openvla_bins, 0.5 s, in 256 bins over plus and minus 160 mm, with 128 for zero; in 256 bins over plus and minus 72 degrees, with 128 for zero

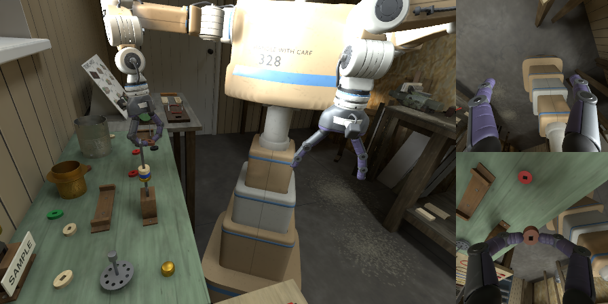R -234 -23 684, 10 91 40, 46 -39 80, 21, tips 0 -21 129, 0 17 130. L 230 37 520, -7 87 48, -97 -17 16, 126, tips 0 75 146, 0 -74 147. Base. Camera 454, 8 -87 -48

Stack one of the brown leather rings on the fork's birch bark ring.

142 115 61 125 158 145 12 128 128 128 128 127 127 128 128 128 128 128 128 255 128 128 128 128 128 128 128 128 128
